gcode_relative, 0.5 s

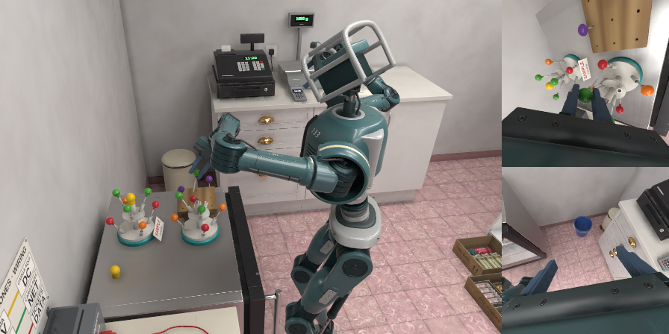R 202 -577 348, 66 -9 -75, 18 -95 27, 110. L 517 83 202, 50 34 -80, -87 19 -46, 24. Base. Camera 111 1180 943, 16 -84 -53, -98 -20 1

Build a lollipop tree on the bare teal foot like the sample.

T2 G91 G1 X-57.4 Y7.2 Z-5.5 A8.9 B-0.2 C-14.0 S17.5
